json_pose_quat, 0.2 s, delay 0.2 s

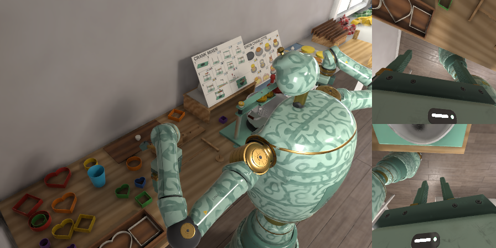R 163 -466 1123, 1 2 -100, 26 -97 -2, 31. L 255 420 1122, 0 0 -100, 19 -98 0, 104. Base. Camera -278 819 1943, 56 -51 -65, -67 -74 0
{"right": {"position": [0.163, -0.466, 1.123], "rotation": [0.009, -0.991, -0.131, -0.004], "gripper": 0.031}, "left": {"position": [0.255, 0.420, 1.122], "rotation": [0.002, -0.996, -0.093, 0.000], "gripper": 0.104}, "base": [0.000, 0.000, 0.000]}

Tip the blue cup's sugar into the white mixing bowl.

{"left": {"position": [0.256, 0.422, 1.123]}}
